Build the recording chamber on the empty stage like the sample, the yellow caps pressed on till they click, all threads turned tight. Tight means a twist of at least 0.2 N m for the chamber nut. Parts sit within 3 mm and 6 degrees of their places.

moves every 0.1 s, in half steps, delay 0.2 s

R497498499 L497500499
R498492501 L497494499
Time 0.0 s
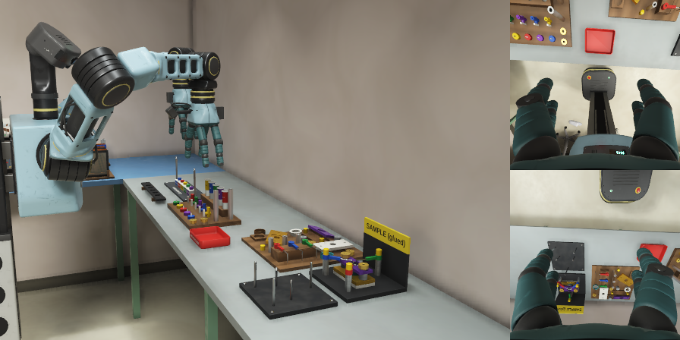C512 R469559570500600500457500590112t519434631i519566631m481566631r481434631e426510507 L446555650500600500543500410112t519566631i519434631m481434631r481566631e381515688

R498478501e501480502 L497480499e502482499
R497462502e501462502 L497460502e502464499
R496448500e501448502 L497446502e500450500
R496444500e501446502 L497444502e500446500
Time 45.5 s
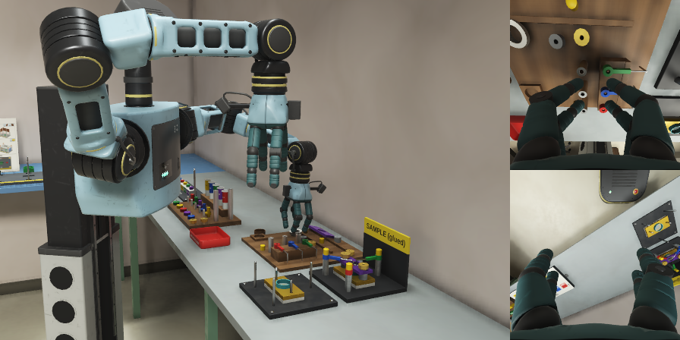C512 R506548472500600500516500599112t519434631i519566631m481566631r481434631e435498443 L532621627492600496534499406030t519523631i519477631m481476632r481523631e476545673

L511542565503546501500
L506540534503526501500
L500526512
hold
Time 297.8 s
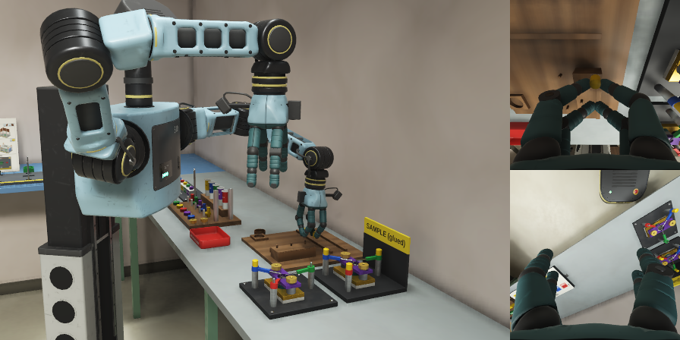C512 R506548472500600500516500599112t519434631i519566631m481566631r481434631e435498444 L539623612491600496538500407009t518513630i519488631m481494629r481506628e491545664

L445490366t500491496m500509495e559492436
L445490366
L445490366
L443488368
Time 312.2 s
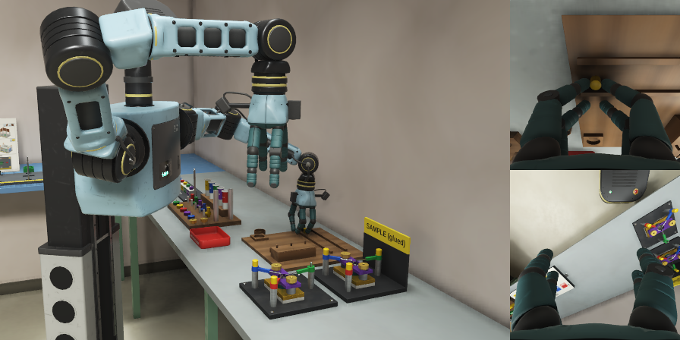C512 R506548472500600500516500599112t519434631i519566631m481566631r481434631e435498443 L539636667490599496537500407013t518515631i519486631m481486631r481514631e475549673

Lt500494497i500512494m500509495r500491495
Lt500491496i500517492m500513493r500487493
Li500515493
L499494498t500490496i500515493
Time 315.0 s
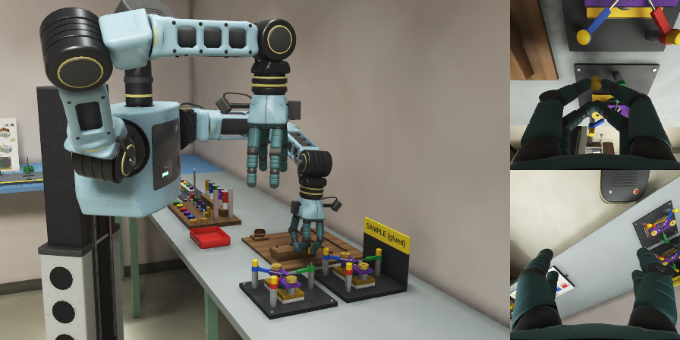C512 R506548472500600500516500599112t519434631i519566631m481566631r481434631e435498443 L532618567490599497537501407009t518513630i519489630m481494628r481506628e510548639

hold
L498498494
hold
hold
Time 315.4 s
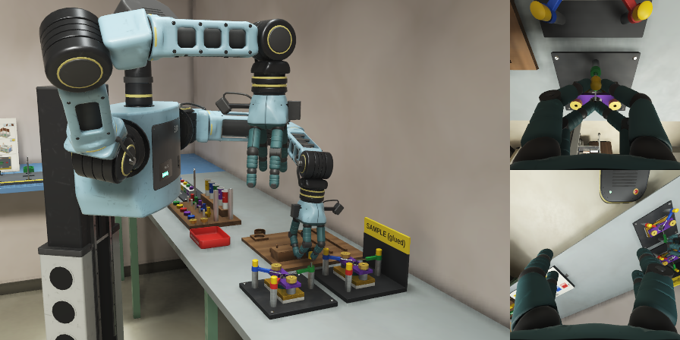C512 R506548472500600500516500599112t519434631i519566631m481566631r481434631e435498443 L531617556490599497537501407009t518513630i519489630m481494628r481506628e514548630

hold
hold
hold
L498500504
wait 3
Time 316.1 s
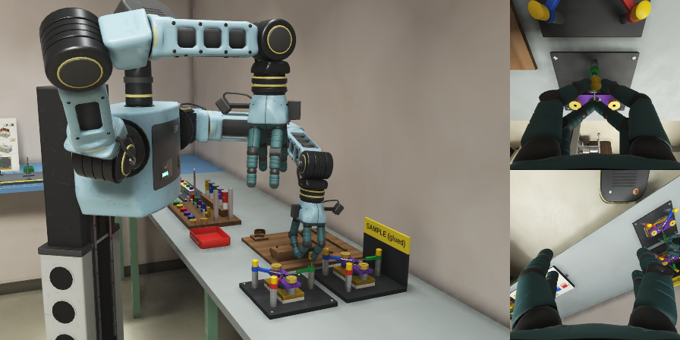C512 R506548472500600500516500599112t519434631i519566631m481566631r481434631e435498443 L532617556490599496538500407009t518513630i519489630m481494628r481506628e514548630

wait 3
L499506503501500502500
L500512504
L500516504
L499516503
L498514501
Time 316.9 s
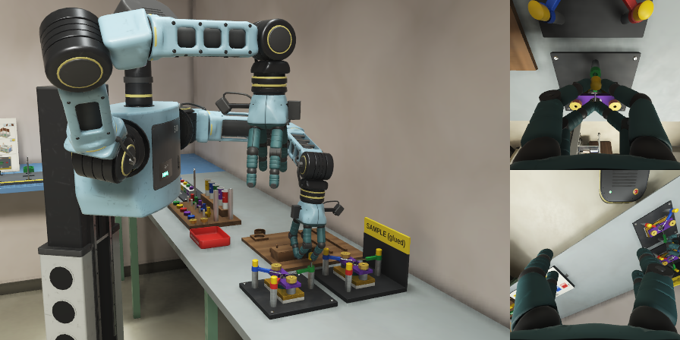C512 R506548472500600500516500599112t519434631i519566631m481566631r481434631e435498443 L532618557490599497537501407009t518513630i519489630m481494628r481506628e514549630

L498514501
L498514501
L498514501
hold
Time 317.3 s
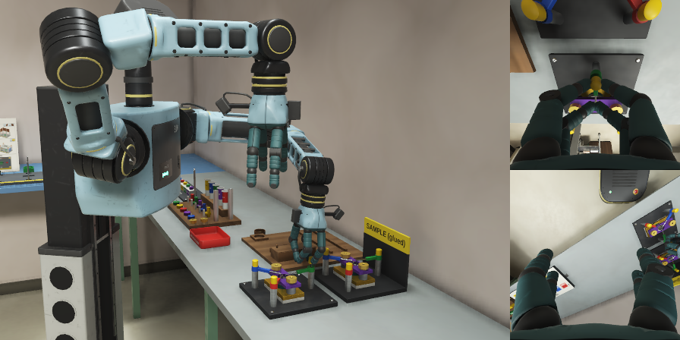C512 R506548472500600500516500599112t519434631i519566631m481566631r481434631e435498443 L532620557489599497537501407009t518513630i519489630m481494628r481506628e514550630

hold
hold
Lt500493497i500511496m500507497r500493497
Lt500497499i500504499m500502499r500498499
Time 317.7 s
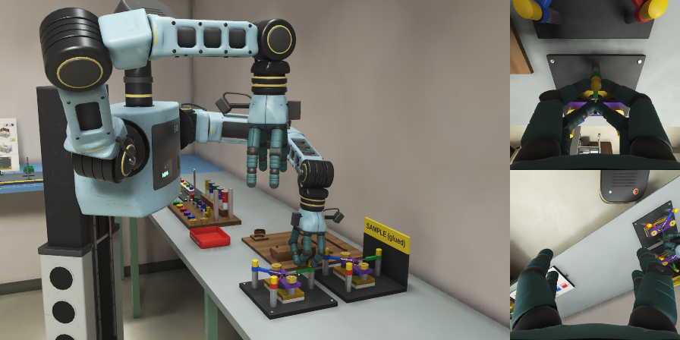C512 R506548472500600500516500599112t519434631i519566631m481566631r481434631e435498443 L532622557489599497537501407008t518513630i519489630m481494628r481506628e514551630

Lt500501500i500499500m500499500r500501500
Lt500503500i500497500m500497500r500503500
hold
hold
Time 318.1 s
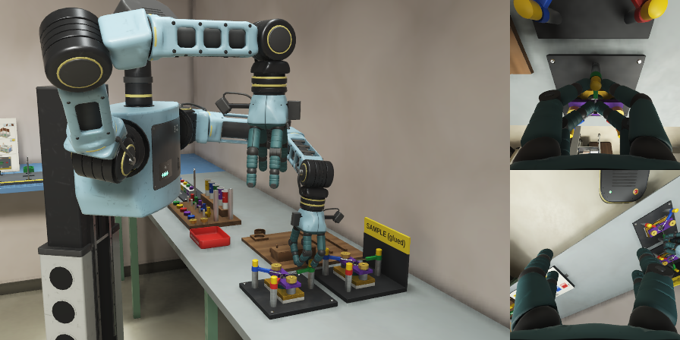C512 R506548472500600500516500599112t519434631i519566631m481566631r481434631e435498443 L532622557490599497537501407011t518515630i519487631m481493628r481507628e514551630

L498498501i500498500m500497500r500503500
L498486501t500500501m500495502r500505502
L498472501499500503500i500498500m500494502r500506502
L500464500498500504500m500494502r500506502
L500466500496500505500
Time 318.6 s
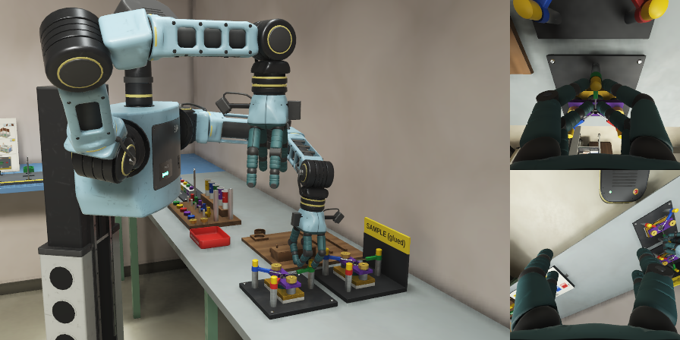C512 R506548472500600500516500599112t519434631i519566631m481566631r481434631e435498443 L532622557489599497537501407016t518517630i519485631m481490629r481510629e514551630

L500478500m500497501r500503501
Lt500501500
L498496501
L498498501
